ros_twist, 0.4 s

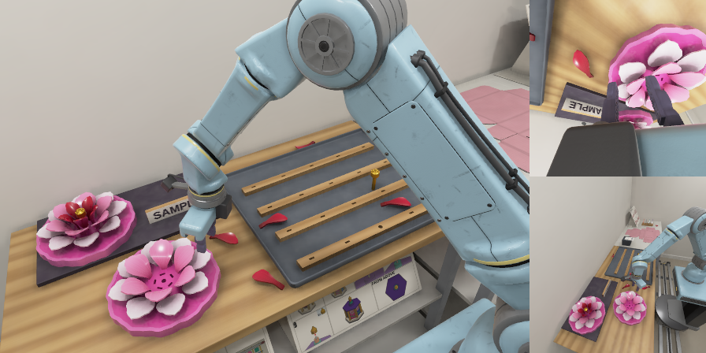R 516 280 100, 7 9 -99, -73 68 1, 36. Base. Camera -27 386 615, 74 -32 -59, -45 -89 -8

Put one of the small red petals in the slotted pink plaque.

twist: {linear: {x: 0.033, y: -0.122, z: -0.033}, angular: {x: 0.44, y: -0.45, z: 0.07}}
gripper: {position: 0.036}
cmd_vel: {linear: {x: 0.000, y: 0.000}, angular: {z: 0.000}}
